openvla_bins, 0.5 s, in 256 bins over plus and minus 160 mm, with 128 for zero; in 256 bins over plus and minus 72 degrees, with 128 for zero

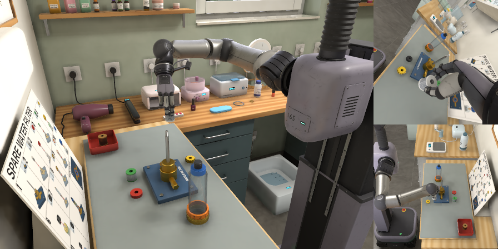R -57 -46 874, 1 89 45, 7 45 -89, 24, tips 13 20 104, 20 57 105, 5 56 105, -9 35 47. Base. Camera 533, -1 -89 -45

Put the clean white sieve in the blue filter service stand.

128 135 42 128 128 128 31 128 128 128 128 128 128 128 128 128 128 128 128 128 128 128
